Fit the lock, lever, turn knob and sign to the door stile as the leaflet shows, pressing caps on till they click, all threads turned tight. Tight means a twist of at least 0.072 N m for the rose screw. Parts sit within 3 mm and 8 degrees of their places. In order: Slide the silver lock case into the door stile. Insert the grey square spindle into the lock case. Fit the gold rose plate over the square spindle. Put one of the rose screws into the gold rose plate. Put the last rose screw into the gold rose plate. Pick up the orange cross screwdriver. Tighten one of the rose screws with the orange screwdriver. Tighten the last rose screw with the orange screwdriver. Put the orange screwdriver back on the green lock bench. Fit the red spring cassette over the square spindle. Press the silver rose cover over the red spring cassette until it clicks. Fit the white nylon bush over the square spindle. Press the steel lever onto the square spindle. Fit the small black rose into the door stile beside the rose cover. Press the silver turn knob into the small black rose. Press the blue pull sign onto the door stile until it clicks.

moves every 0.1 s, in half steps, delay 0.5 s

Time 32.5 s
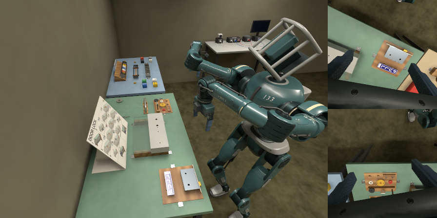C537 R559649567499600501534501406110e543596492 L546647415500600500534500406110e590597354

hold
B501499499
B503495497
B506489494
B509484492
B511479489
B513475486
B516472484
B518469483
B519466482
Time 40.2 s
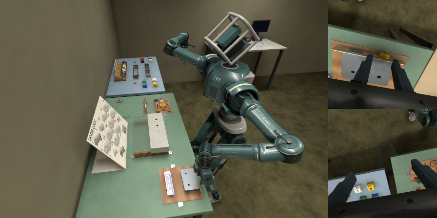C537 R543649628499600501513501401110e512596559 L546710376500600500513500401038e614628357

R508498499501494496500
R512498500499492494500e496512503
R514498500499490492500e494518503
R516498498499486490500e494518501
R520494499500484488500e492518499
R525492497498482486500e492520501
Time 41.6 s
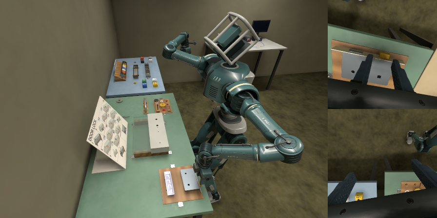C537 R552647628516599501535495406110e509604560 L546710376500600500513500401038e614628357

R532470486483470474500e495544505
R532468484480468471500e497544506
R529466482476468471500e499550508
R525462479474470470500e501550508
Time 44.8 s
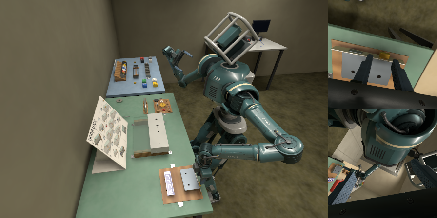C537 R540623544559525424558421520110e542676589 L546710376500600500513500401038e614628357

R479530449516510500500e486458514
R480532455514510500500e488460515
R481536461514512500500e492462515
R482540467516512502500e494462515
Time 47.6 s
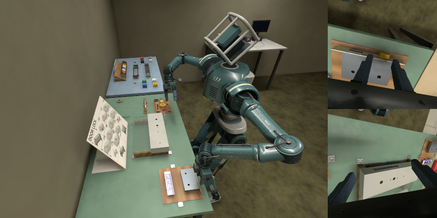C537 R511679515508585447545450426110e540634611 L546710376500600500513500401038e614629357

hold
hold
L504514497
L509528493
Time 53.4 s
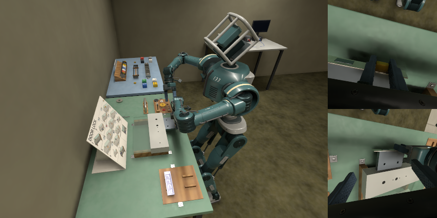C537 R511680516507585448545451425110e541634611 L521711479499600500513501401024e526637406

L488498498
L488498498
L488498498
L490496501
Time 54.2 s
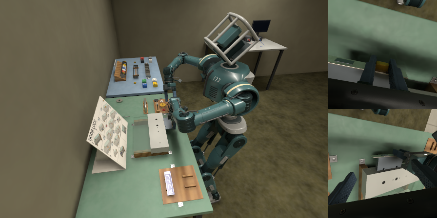C537 R511680516507585448545451425110e541634611 L516711479499600500513501401024e526637406

L488498498
L488498500
L488496500
L488496498
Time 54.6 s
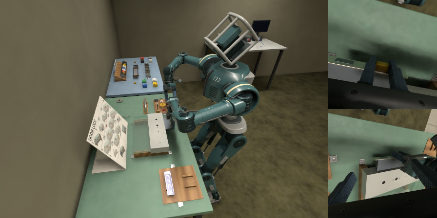C537 R511680516507585448545451425110e541634611 L514711479499600500513501401024e526637406

L488496498
L488498498
L488498500
L490498501
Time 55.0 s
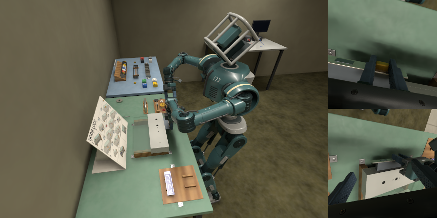C537 R511680516507585448545451425110e541634611 L511711478499600500513501401024e526637406

L490496501
L488496500
L488498500
L488498500
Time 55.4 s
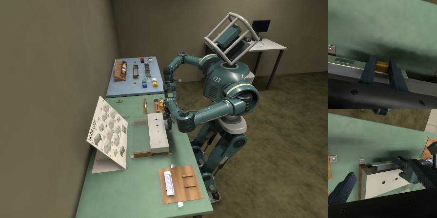C537 R511680516507585448545451425110e541634611 L508711478499600500513501401024e526637406

L488498500
L488496500
L488496500
L488498500
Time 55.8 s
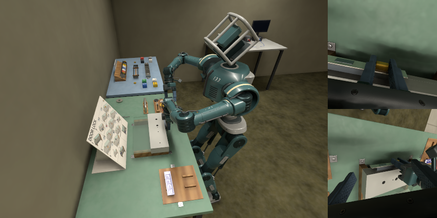C537 R511680516507585448545451425110e541634611 L506711478499600500513500401024e526637407

L492498501
hold
L494498501
L496498501e497490504
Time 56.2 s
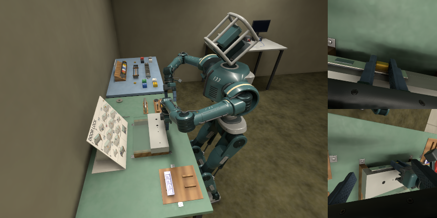C537 R511680516507585448545451425110e541634611 L504711477499600500513500401024e525637407

Le497490504
hold
hold
L500498500
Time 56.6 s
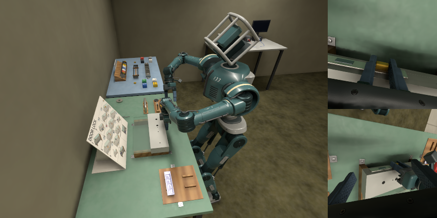C537 R511680516507585448545451425110e541634611 L503711477500600500513500401024e525637407

hold
hold
hold
L500500500500500500518
hold
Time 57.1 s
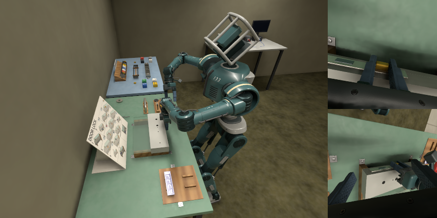C537 R511680516507585448545451425110e541634611 L503711477500600500513500401024e525636407

hold
hold
hold
hold
hold
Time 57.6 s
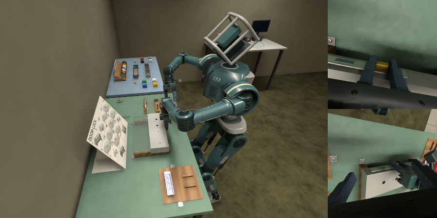C537 R511680516507585448545451425110e541634611 L503711477499600500513500401030e525636407

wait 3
R500478502 L500478500
R495462507504504501460 L498452502
R470480530518512500460 L498426502
R444510553534520499460 L501412496
R435534562541524497460 L507408481
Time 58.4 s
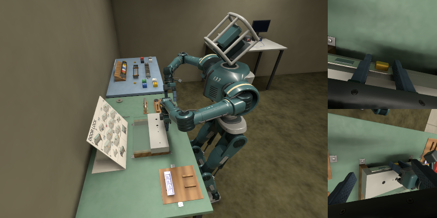C537 R511680516507585448545451425110e541634611 L503711477499600500513501401042e525636407

R435548564540526499460 L511414463e518446458
R439554562538526499460 L518430442
R441554561538524499460 L526446429
R449554552534520501460 L529460419
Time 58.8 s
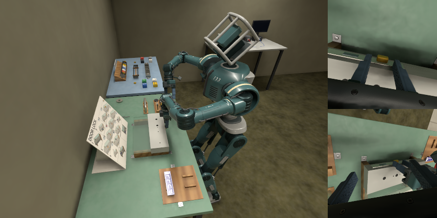C537 R508676519505588453542455421100e540632611 L503702477499600501513501401042e525631406

R460550541526516501468 L528468413
R479542523514508500500 L530472411
R493534509 L530470411
R500520500502500500500 L530472413e571486437
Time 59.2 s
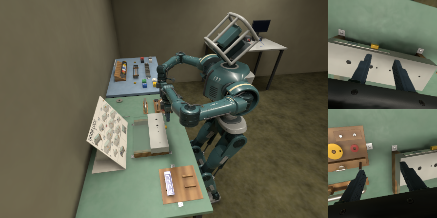C537 R496683531501597477527477406068e534632607 L505685472499600501513501401042e529621397

L530472413
L530472411498500498500
R500500500 L530474413
L525484423
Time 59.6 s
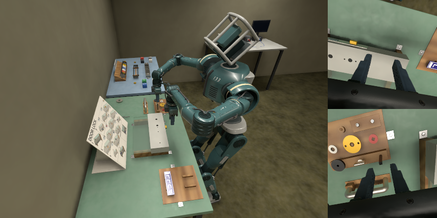C537 R486695542500600500513499401028e530635602 L512676451499600501513501401042e541618380

L521496434
L513512461
L504524486
L500518498
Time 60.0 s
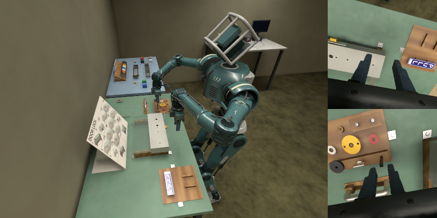C537 R486698542500600501513500401023e529636602 L518669431499600501513501401042e558617367

hold
L500500500
hold
R500502500
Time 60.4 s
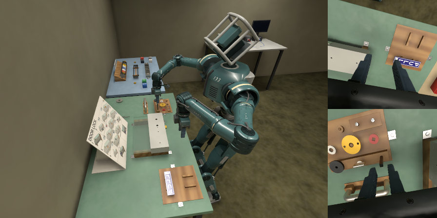C537 R486698542500600500513500401023e530636602 L523668418500600501513501401042e572619360

R500512502500504500500
R501524504500506500500
R501534504
R499538504500502500500e500508498
R500534500e498504498
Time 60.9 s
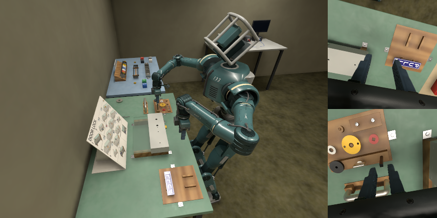C537 R486698542500600500513500401023e530636602 L523670417500600500513500401042e572620360

R498522500
R498510500
hold
hold
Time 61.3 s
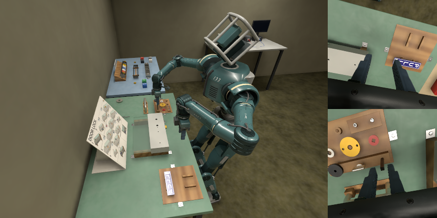C537 R486703543500600501510501401023e530637602 L523670417500600500513500401042e572620360

R500500500498500500478
hold
hold
hold
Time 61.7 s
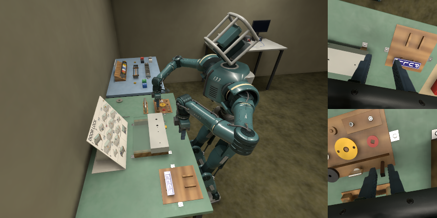C537 R486708543500600501510501400023e529638601 L523670417500600500513500401042e572620360

hold
hold
hold
hold
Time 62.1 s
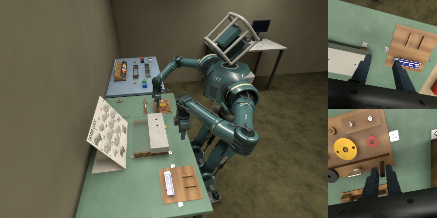C537 R486708543500600500510500400011e530638602 L523670417500600500513500401042e572620360

R500476500
R500450498
R500428488
R500418472502500500500
R500432441
R499454417500500500500
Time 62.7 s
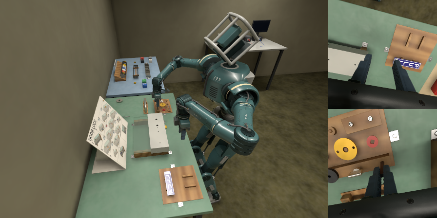C537 R486708543501600500510500400007e530638602 L523670417500600500513500401042e572620360

R497472405
R497480401
R497486399
R497488399
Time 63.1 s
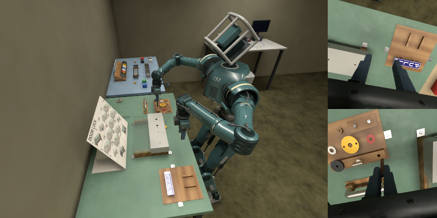C537 R486694540500600500510500400007e528634601 L523670417500600500513500401042e572620360

R497486399498498500500e461490414
R497486399
R497488401
R497490401
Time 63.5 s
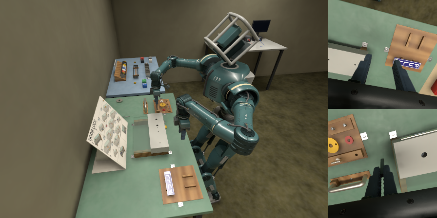C537 R485686521500600500510500400007e517633587 L523670417500600500513500401042e572620360

R496494409
R498500425
R500514454
R499522480
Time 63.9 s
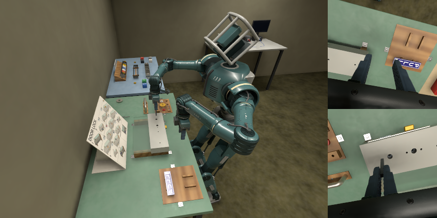C537 R484683496501600500511500401007e508631568 L523670417500600500513500401042e572619360

R499518496
hold
hold
hold
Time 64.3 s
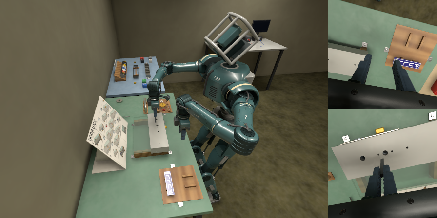C537 R484683477500600500511500401007e505631550 L523670417500600500513500401042e572620360

R502500500
R506500501500498500500
R510502501
R510502501
R508502501
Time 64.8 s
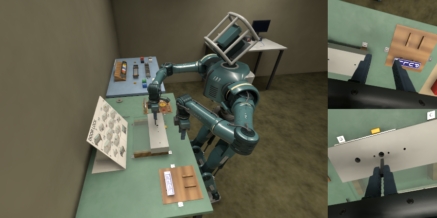C537 R484686476500600500511500401007e505632547 L523670417500600500513500401042e572620360

R508502501
R506506501500498500500
R502508500
R500510500
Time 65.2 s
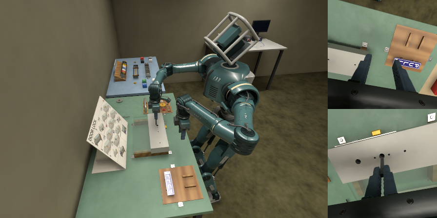C537 R485686476500600500511500401007e505632548 L523670417500600500513500401042e572620360

R500510500
R500510500
R500510500
R500510500
